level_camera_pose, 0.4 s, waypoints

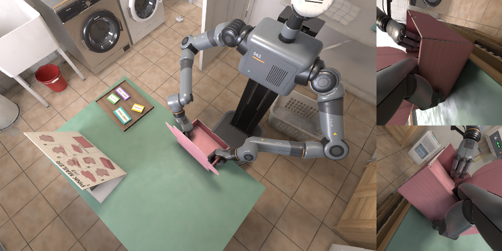R -25 1099 464, -16 96 -23, 69 -5 -72, 4, tips 17 36 122, 24 55 124, 6 57 125, -13 57 122. L 138 1095 282, -41 77 -49, 73 -5 -69, 4, tips 14 -41 122, 25 -62 123, 6 -62 124, -14 -61 121. Base. Camera 1124, -1 91 42, 100 1 0
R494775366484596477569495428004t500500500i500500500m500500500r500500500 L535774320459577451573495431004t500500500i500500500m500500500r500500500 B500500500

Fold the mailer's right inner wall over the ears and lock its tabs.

R492774366468589468568499427000t502511497i499491497m500492496r500495498 L535775320460578452573495431000t505486495i499507498m500505499r500502499
